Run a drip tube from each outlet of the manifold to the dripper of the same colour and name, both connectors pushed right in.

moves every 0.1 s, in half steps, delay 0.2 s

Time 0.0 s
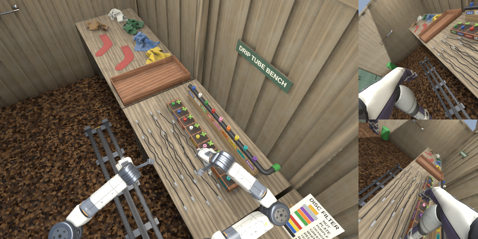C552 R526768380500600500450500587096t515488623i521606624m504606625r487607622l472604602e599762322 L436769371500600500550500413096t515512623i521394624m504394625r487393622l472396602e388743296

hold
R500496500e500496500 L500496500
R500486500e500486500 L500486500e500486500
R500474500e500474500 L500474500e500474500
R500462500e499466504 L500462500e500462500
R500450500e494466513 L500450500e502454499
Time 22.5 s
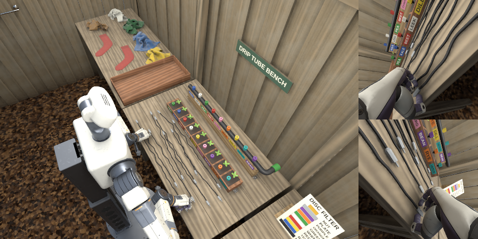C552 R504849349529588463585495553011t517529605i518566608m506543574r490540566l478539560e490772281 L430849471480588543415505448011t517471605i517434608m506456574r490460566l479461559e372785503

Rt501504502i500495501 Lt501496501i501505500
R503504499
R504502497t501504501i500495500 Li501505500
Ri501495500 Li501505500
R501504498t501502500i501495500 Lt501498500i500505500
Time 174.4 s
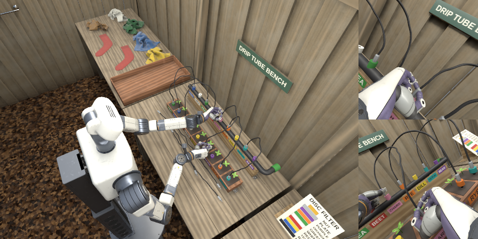C552 R538824446536531588593488467000t520536606i519557608m507545563r490544555l478542551e472815334 L568803485595524481478512403001t520465605i519444607m507455563r490457556l478458550e435800461

L499520497t500484491i503515490m500501500
L501526498t500481489i503518488
L503530499t500479487i503520486m500500501r500500501e498504492
L504534497t501477484i505522483
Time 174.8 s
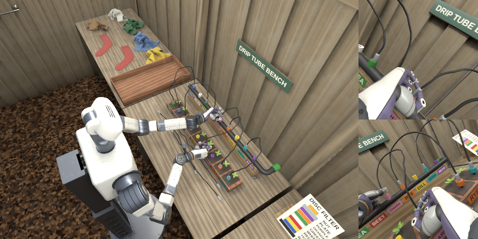C552 R538824445536530588593488467000t520536606i519557608m507545563r490544555l478542551e472815334 L567803484595523481478512403001t521465605i520444607m507455562r490456555l478458550e435801460

L500534500t501476483i506523481
hold
Lt500477484
hold
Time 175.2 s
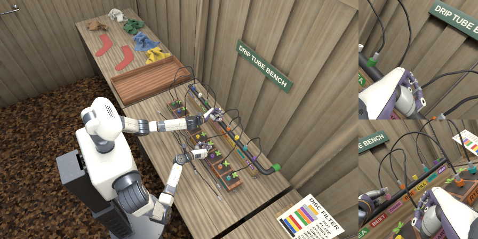C552 R537823445536530588593488467000t519536606i519557608m507545563r490544555l478542551e472815334 L568803483595523481478513403000t521464605i519443607m507455563r490456556l478458550e436801459

hold
L500524504
L499516506
L500512504
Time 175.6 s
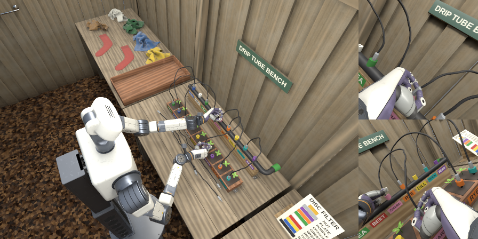C552 R537823445536530588593488467000t519536606i519557608m507545563r490544555l478542551e472815334 L568803483595523481478513403000t521463605i519443607m507455563r490456556l478458550e436801459

L502508501
L503508499
L504508497
hold
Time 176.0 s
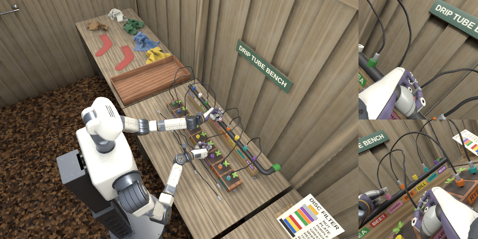C552 R538824446536530588593488467000t519536606i519557608m507545563r490544555l478542551e471815334 L568803484595524481478512403000t521463605i519443607m507455563r490456556l478458550e435800460

hold
Rt498523483i506474476
hold
L503508499
L503502499
L501496498498500499500
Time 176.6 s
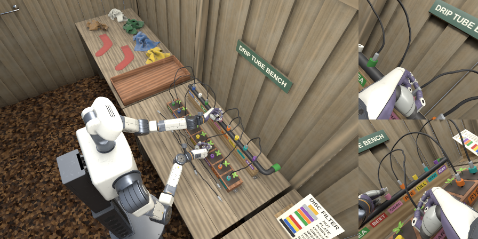C552 R537824446536530588593488467000t519536605i519557608m507545563r490544555l478542551e471815334 L568803483595524481478512403000t521463605i519443607m507455563r490456556l478458550e435801460

L500496500492502493500
L497500501488502489500t501480487i505521485m500500499r499500499
L500504500490500492500t500484490i504517488m500500498r499499498l500499499
L502502501t499488493i503514491m500499498
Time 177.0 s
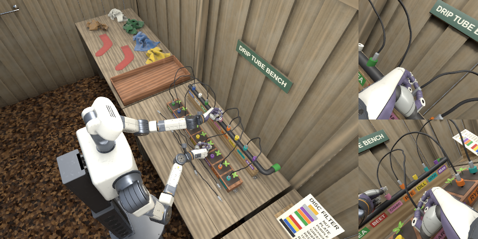C552 R538824446536530588593488467000t519536605i519557607m507545563r490544555l478542551e471815334 L567802483596520480478509403000t521463605i519443607m507455563r490456556l478458550e435801460

Lt499491494i502511493m500500499r500500499
Lm500500501l500501501
hold
hold
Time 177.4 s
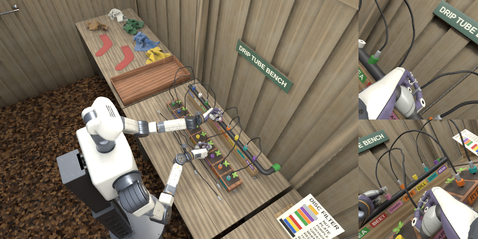C552 R538824446536530588593488467000t519536605i519557607m507545563r490544555l478542551e471815334 L567802483596518480478507403001t520465605i518443607m507454561r490456555l478457549e435802458

L504504502
L505504503t500490495r500500501
hold
hold
hold
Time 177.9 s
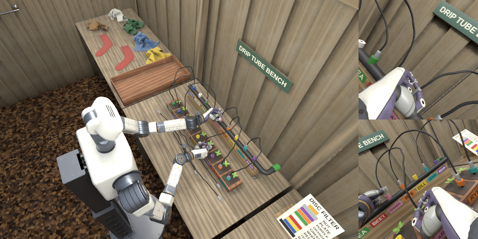C552 R538824446536530588593488467000t519536605i519557607m507545563r490544555l478542551e471815334 L567802483596518480478507403001t520465605i519443607m507454562r490456555l477458550e435802458

L503502499
L505504498
L507506499
L510508503
L509508505
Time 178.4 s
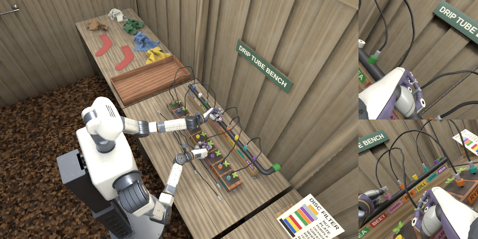C552 R538824446536530588593488467000t519536605i519557607m507545563r490544555l478542551e471815334 L568802483596518480478507403001t520465605i519443607m507454562r490456556l477458551e435802458

L507508504
L503508504
L499508502
L499510502
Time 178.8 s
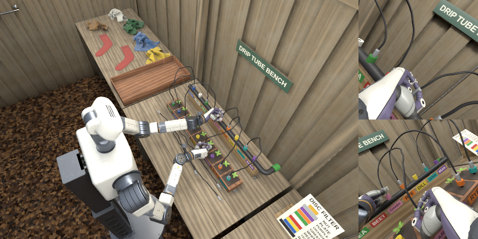C552 R538824446536530588593488467000t519536605i519557607m507545563r490544555l478542551e471815334 L569803483596518479478507403001t520465605i519443607m507454562r490456556l477458551e437801457

L499514502t501486492i503513492m500501501l501500500
L500518500t501484490i503515490
L500522500t501481488i504518488
L501526498t501479487i505520486e498504492
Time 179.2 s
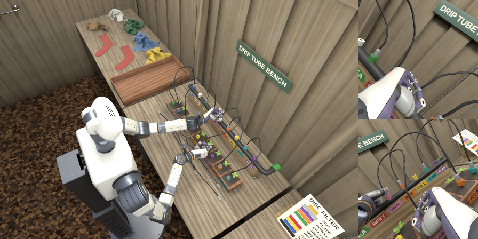C552 R537824446536530588593488467000t519536605i519557607m507545563r490544555l478542551e471815334 L568803483596517479478508403001t521465605i519443607m507455562r490456556l477458551e436802456

L501528498t501477485i505522484
Lt501476484i506523482
L501524498
hold
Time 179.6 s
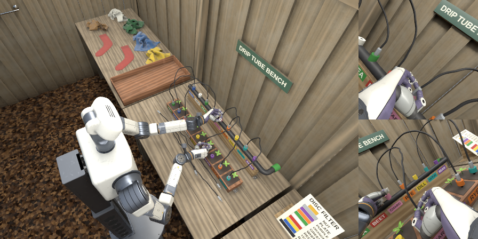C552 R537824446536530588593488467000t519536605i519557608m507545563r490544555l478542551e471815334 L568805483596517480478508403000t522464605i519443607m507455563r490456556l478458551e436802456

hold
hold
hold
hold
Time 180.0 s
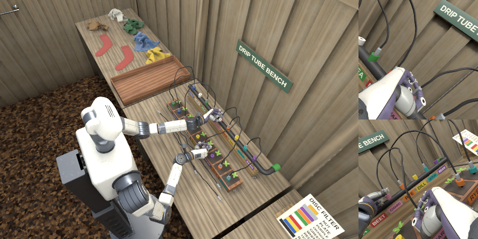C552 R537824446536530588593488467000t519537605i519557608m507545563r490544555l478542551e471815334 L568805483596517479478508403000t522463605i518443607m507455563r490456556l478458551e436802455

R504508497t499520487i505476480 L502514501t500480486i505521485
R505500496t498509495i502488493 L501504503t500491495i502510495
R505496496t500499500i500501500 L501500503t500501500i500500501
R504494497t501498500i500503500 L502498501t500503500i499497500
R504490500t501497500i500504500 L504486502502500508500t500503500
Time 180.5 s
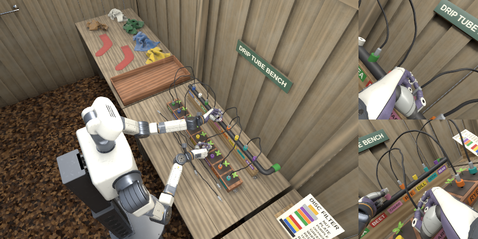C552 R538823445535531588594488467001t518535606i519557608m507545563r490544555l478542551e471815334 L568804484596518479478508403000t522464605i519443608m507455563r490456556l478458551e436802457

R505486503 L506476506504498518500i500498499
R505482503t500499500 L503472506506498526500
R501480503t500500499 L500480500506498531500i500499500m500500501r500501501l500500501
R500486500t499500500m500499503r500498502l501499502 L499488497505500521500t498500501m500501505r500502503l500502504
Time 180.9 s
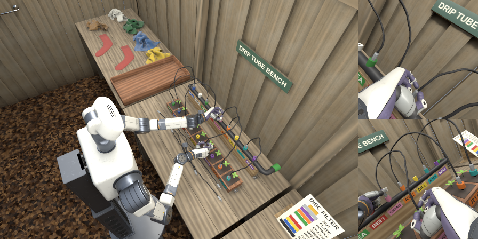C552 R539821445536531588593488467006t519532606i519561608m507545563r490544555l478542551e472815334 L569801484595526481478507403005t522467605i518440607m507455563r490456556l478458551e436799462

Ri499501500m500499507r500499503l500499502 Lt496500501i500499500m500502507r500502507l500501503
Rt499500501m500498507r500498507l501498505 Lm500501507r500501504l501501504
Rm500500506r500499504l501497504 Lm500500506
Rm500500505r500497504l501498505 Lm500499504r500500502l501502504
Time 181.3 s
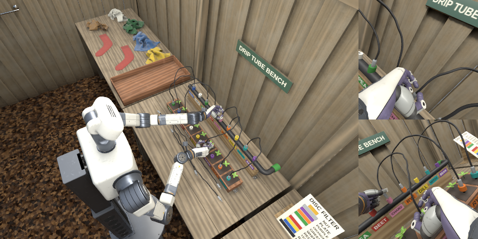C552 R539819445536531588593488466005t518532606i518562608m507543567r490542558l478541553e472815334 L568800484591538482478507403005t519468606i518439607m507457568r490459561l478459554e437794469

Rr500498503l500499504 Lm500500502l501501504
Rr500499503 L497498501m500500502r500500502l501501503
Lr500500502l500500502
Rr500501502
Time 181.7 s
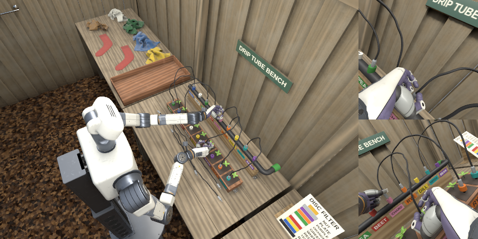C552 R539819445535531588593488467006t518532606i518562608m507543573r490539563l478539559e472815334 L568800484591537482478507403005t518468606i518438607m507457573r490459563l479461558e437794469

hold
Lr500501501
hold
Rt500505500i501495500 Lt499495500i500504500r500501501
R500502500
Ri500495500 L503502499t500496500i500504500
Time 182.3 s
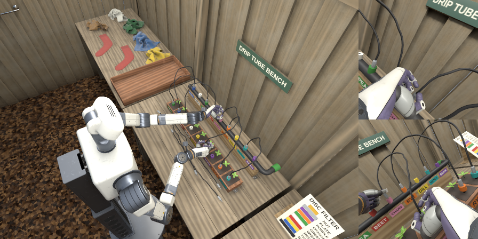C552 R539819445535531588594488467006t518532606i518562608m507543574r490540566l478539559e472815334 L568800484591537482478507403005t518468606i518438607m507457574r490459565l478461560e437794469

R499502497i500495500 Li500505500
R500504500i500495500e506500497 L500504500
R500506500t500496500i501495500 L499506502t500503500i501505500
R500510500i501494499 L501510503i501505500
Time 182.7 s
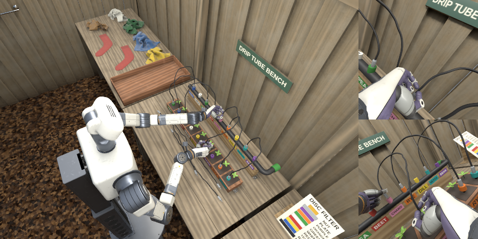C552 R539819445535531588594488467000t518537607i518557608m507543574r490540566l478539559e472815334 L568800484591537482478507403000t517464606i518443608m507457574r490460566l478461560e437794469

R501514498 L501514503e499498502
R503514499i501495498 L500514500i500505499
Rt499506498i501495497 L500512500t500499500i500501500
Rt500518491i503486489m500500498r500500498l501501498 Lt501488494i502510493m500500498r500500499l501500499
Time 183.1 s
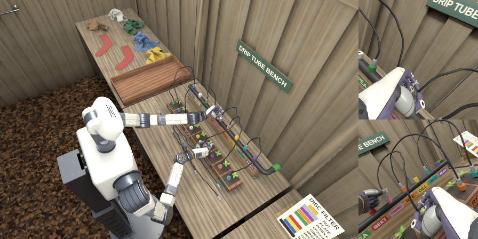C552 R539820445535531588594488467000t519533607i519552608m507543574r490540566l478539559e473815333 L568800484591537482478508403000t518466606i519448608m507457574r490460566l478461560e437794469

Rt502527483i505478481m500500497r500500497 Lt502477487i504518485m500500497r500500497l501500497
Rt503528480i506476478m500500497l501501497 Lt503472480i506524478m500500497
Rm500500497r500500497 Lm500500497r500500497l501500497
R507514499t503527481m500500497r500500497l500500498 L503516504t503473481m500500497r500500497l501500497
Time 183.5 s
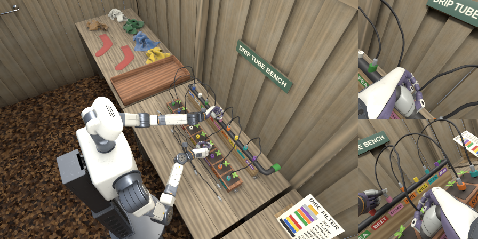C552 R538820445535531588594488467000t519535605i520551607m507543572r490540564l479540558e473815333 L568801484591537482478508403000t519464605i520450607m507457573r490460565l479461559e437794469

R512522500i506477480m500500497l500500498 L504524505m500500497
R515532502m500500497r500500497l500500498 L506536506t503474481i506524478m500500497r500500497l500500498
R517544502t503526482m500500497l500501498 L509550505m500500497r500499497l500500498
R519552503m500500497r500501497l500501498 L511562506m500500497l500499498
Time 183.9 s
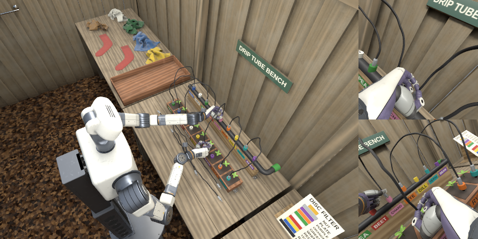C552 R539820445535530589594488467000t519537604i520549606m507543568r490540561l479540555e473814334 L568801485591536482478508403000t519462605i520450607m507457569r490460561l479461555e437794469

R519560503m500500497l500501498 L510572508m500500497r500499498l500499498
R517554502m500501498l500501498 L510572508i506524479m500500497r500499498
R518554501t502526483r499501499 Lm500499498l500499499
Rm499501499r499501499 Lr499499499
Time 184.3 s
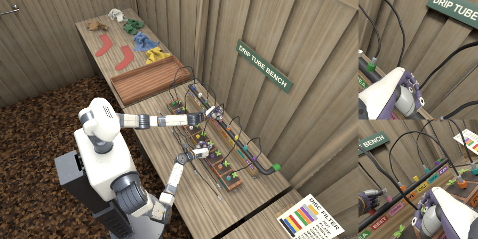C552 R539822446535529589594488467000t520537604i520549605m507543564r491541558l479541553e473814335 L568802484592535482477509403000t519462604i520450606m507456565r490459558l479460553e438795467

L509564512m500499499r499499499l500499499
Rr500501499 Ll500499499
R516546500t502525485i505478483 L509556509t502475483i505523481r500499500l500499500
R510526499t501516492i503488491m500500502r500500502l500500501 L505532507t501484491i503513490m500501503r500500502l500501501
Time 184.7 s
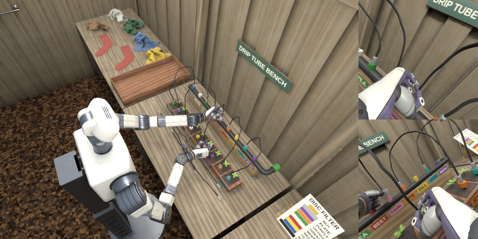C552 R539822446535529589594488467000t520537603i520549605m506545563r490542557l478542551e473814336 L568803484592535482477509403000t519462604i520450606m507456563r490458556l478459551e438795466

R504508497t498501501i499505500m500499505r500499504l501498505e498502487 L502510505t499499500i499495499m499500507r500501506l501501503e488500514
R501500498t498492503i498515502m500499510r500499506 L503500504t498509503i498485502m499501510l500501505e491496516
R497494494t498490503i498516502r500499504l500499503 L494492503t498511504i497484502m500500508r500501507l500501504
R486490483t497489503i498513502l500500502 L470486500t498511504i498486502
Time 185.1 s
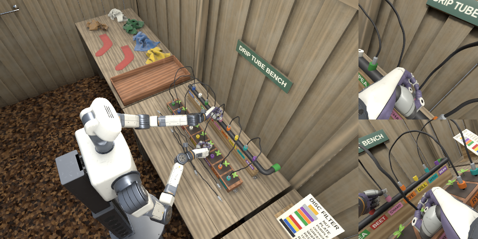C552 R539821446535531588594489467000t519537604i519551606m506544565r490542558l478541553e473815334 L568803484591537482477508403000t519462604i520448606m507456566r490458558l478459552e437795468

R478486470t498495501i499504501m500500502r500500502l500500502 L442482493500500500500t499505500i499496500m500500502r500501503l500500502
R466486454496500500500t500500499m500500502r500500502 L415480488500500504500t500500499i500501500l501500502
R459482446487502502500i500498500m500500501r500500502l500500502 L400476479502500508500r500500501e416508536
R455476441472504510500r500500502e490498456 L389474473504500514500l501500501e413500541
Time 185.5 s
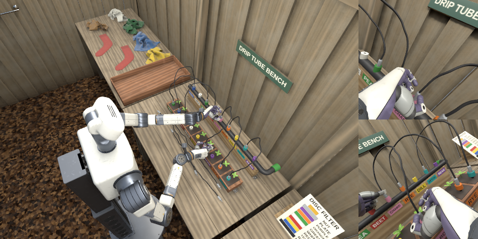C552 R537820442535532588594488467014t517526607i517567608m506544573r490541563l478540557e471816331 L562800484591538482478507403014t517474608i517432608m506456574r490460565l478460557e431796471

R457472437458506514500e501498469 L384474470505500516500l500500501e415496538
R466476433450502516500l501499501 L382476469504500518500e420492533
R477486430447498514500r500499501 L382480469505500521500l500501501e425486532
R500498425445492509500 L382490469506498526500e431482530
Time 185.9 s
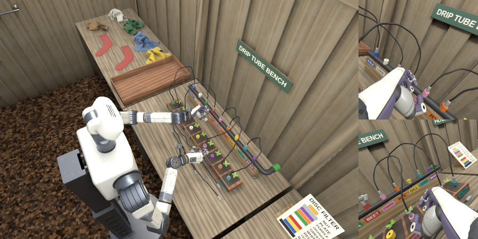C552 R528815430535549580593487466012t517528606i517566608m506543574r490541565l478540559e469816322 L540795479587546484478508403012t517472607i517434608m506457574r490460566l479460558e414797479

R520510422445486504500 L383506472506498531500e437480527
R532518422446484502500 L386522476507498536500e442478523
R534520423448482503500 L391536479511498543500e452478521
R535520424448482503500 L394546485514502549500
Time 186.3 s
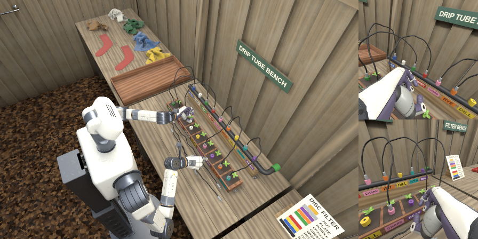C552 R527815414528577557596482477011t517528606i517566608m506543574r490540566l479539560e476813315 L515793473578561487478507403012t517472607i517434608m506457574r490460566l478461559e399794485

R534522423448482503500 L410554494518508554500
R533522424449484502500 L441558508525516557500
R534522425447482501500 L468560521531524560500
R535524424447482501500e546460459 L484562530534528562500
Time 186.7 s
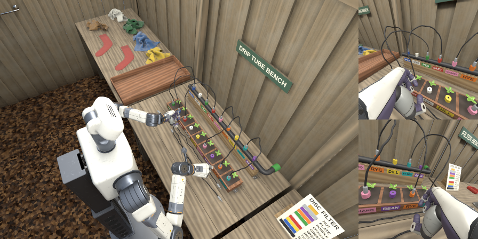C552 R533820396521594528598479497011t517528606i517566608m506543574r490540566l479539560e486807305 L492803470555584494474509404012t517472607i517434608m506457574r490460566l478461559e390789489

R534524423448482503500e543458460 L488562530533530560500
R533524424449484502500e534460464 L487560527533530557500
R531522428451484502500 L486558526533530557500
R526522437456486501500 L488556525532528554500
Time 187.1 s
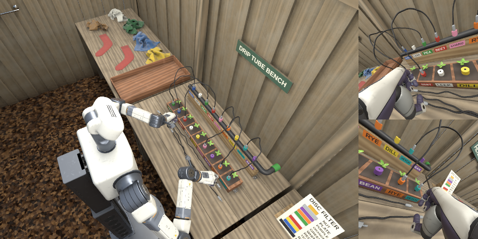C552 R540825379519598494597482517011t517528606i517566608m506543574r490540566l479539560e495799296 L486816476515598508451515414012t517472607i517434608m506457574r490460566l478461559e395786493

R523518446465488501500 L490552522528524548500
R517516457471490502500 L490542518521520537500
R513510468478492502500 L493530512515514527500e519496503
R505506482488496500500 L496516507508506514500
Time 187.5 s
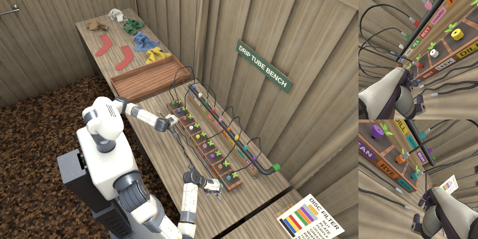C552 R546829364520592466595491531011t517528606i517566608m506543574r490540566l479539560e499792291 L482827482482593531431510429012t517472607i517434608m506457574r490460566l478461559e402785493

hold
L500500500500500500500
hold
hold
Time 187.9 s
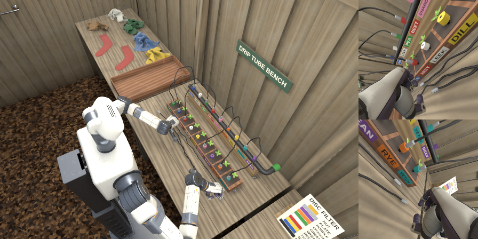C552 R547831360521588458594495535011t517528606i517566608m506543574r490540566l479539560e500791289 L481831484472588539425505434012t517472607i517434608m506457574r490460566l478461559e405784494

hold
B500505500
B500516500
B499530500
B499544500
R495496509 B499554500
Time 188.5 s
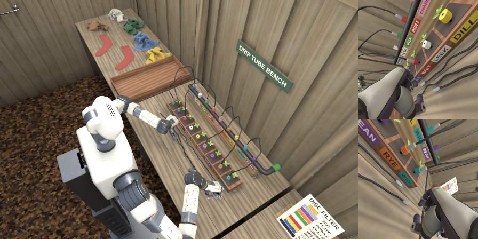C552 R546831362520589458594495535011t517528606i517566608m506543574r490540566l479539560e499791291 L479830487472588539425506434012t517472607i517434608m506457574r490460566l478461559e403784496

B499561500
B499563500
B499560500
B499556500
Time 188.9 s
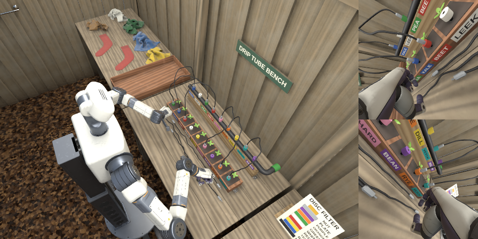C552 R534831383521588458594495535011t517528606i517566608m506543574r490540566l479539560e488791310 L467831508472588538425506434012t517472607i517434608m506457574r490460566l478461559e393784514

B499546500
B499535500
B500520500
hold
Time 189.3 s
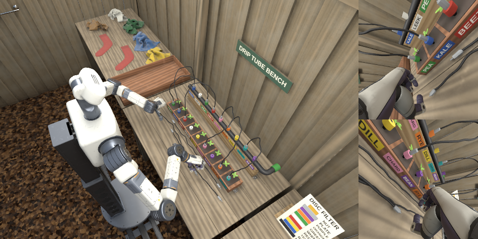C552 R522830403521588457594495535011t517528606i517566608m506543574r490540566l479539560e477791330 L456831527473588538425505434012t517472607i517434608m506457574r490460566l478461559e381784535

hold
hold
hold
hold
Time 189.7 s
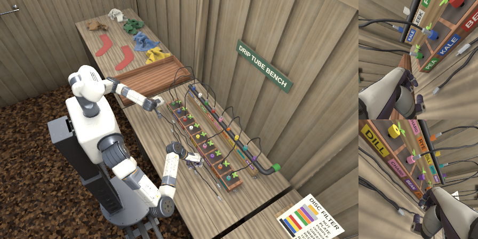C552 R521831405520588458594495535011t517528606i517566608m506543574r490540566l479539560e474791335 L455831529472588538425505434012t517472607i517434608m506457574r490460566l478461559e378784539

hold
hold
hold
hold
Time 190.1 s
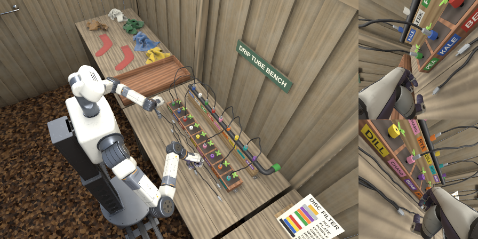C552 R521831405521588458594495535011t517528606i517566608m506543574r490540566l479539560e474791335 L454831530472588538425505434012t517472607i517434608m506457574r490460566l478461559e378784539

hold
L502522501
L503544499500498500500
L505556496
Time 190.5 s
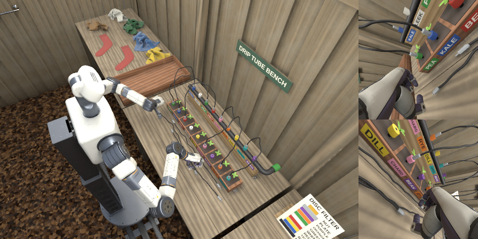C552 R521831405521588458594495535011t517528606i517566608m506543574r490540566l479539560e474791335 L455831530473588538425506434012t517472607i517434608m506457574r490460566l478461559e378784539

L506556497500498500500
L504552497
L501546498500498500500
L500534500
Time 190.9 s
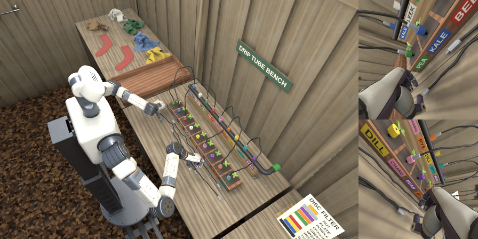C552 R521831405521588458594495535011t517528606i517566608m506543574r490540566l479539560e474791335 L456842529472588538426505433012t517472607i517434608m506457574r490460566l478461559e379788536

L500526500
L500514500
hold
Lt501500500
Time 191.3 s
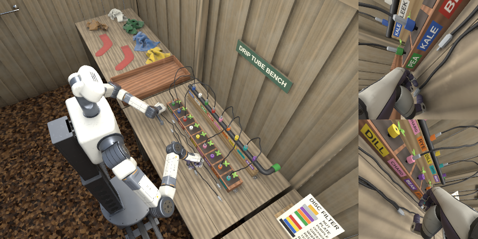C552 R521831405521588458594495535011t517528606i517566608m506543574r490540566l479539560e474791335 L456849529471588538427505432012t517472606i517434608m506457574r490460566l478461559e379791533

hold
Lt501495500i501505500
L499502502
Li501505500
Li501505500
L500502500i500505500
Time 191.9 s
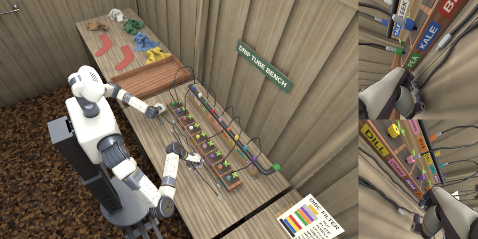C552 R521831405521588458594495535011t517528606i517566608m506543574r490540566l479539560e474791335 L456849529471588538427505432007t517469606i518437608m506457574r490460566l478461559e379791533

Lt500498500i500505500
L497502501t501500500i499501500
Lt502491495i502509494m500500499r500500498l501500499
Lt503481488i504518487m500500497r500500497l501500497
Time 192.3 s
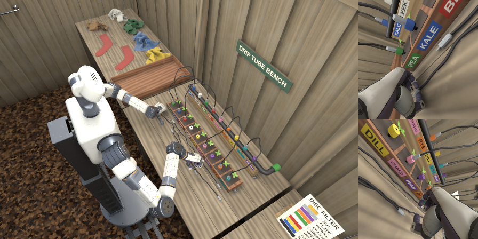C552 R521831405521588458594495535011t517528606i517566608m506543574r490540566l479539560e474791335 L456849529472588538427506432003t517467606i518442608m506457574r490460566l478461559e379791533

Lt503478486i505521484
Lt502481489i504519487m500500497r500500497l501500497
Lt501484492i503517490m500500497r500500497
Lt501489495i502513493m500500497l501499498
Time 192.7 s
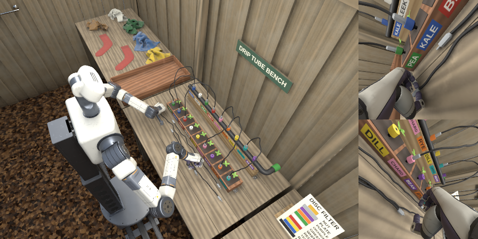C552 R521831405521588458594495535011t517528606i517566608m506543574r490540566l479539560e474791335 L455849529471588538427505432000t518465605i519443607m506457572r490460564l479461557e379791533

R493500508500498500500 L499488502m500500497r500500497l500500498e502490508
R485500519500496500500 L498470504t502486492i502515490m500500497l500500498
R476502530500494500500 L491448511t502487493i500515491m500500497r500499497l500500498
R470502538500492500500 L480434519501504503500t502489494i500513492m500500497r500499497l500499498
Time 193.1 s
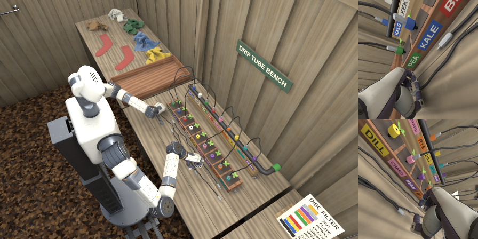C552 R521831406521588458593495535011t517528606i517566608m506543574r490540566l479539560e474791335 L455848529471588538427505432000t517465605i521443608m506456568r490460561l479460554e379790534

R462502548500490500500 L461436529503508506500m500500497
R459502553500488500500 L444450540507510508500m500499498r500499498l500499499
R456504555500488500500 L431460546508512511500
R456502555500488500500 L429464550508512511500
